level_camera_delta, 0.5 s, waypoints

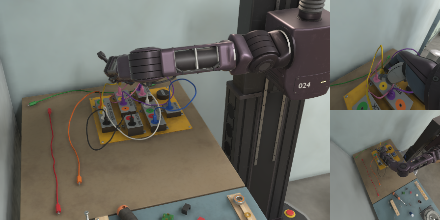R -170 728 1317, -42 78 46, 74 0 67, 1, tips 13 30 104, 13 49 107, 6 38 53, -8 36 47, -19 35 42. Base. Camera 829, -1 55 84, 100 1 0

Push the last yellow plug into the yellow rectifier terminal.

R502518497502503502499t499513495i502486495m500500500r500499500l500500500 B500500500
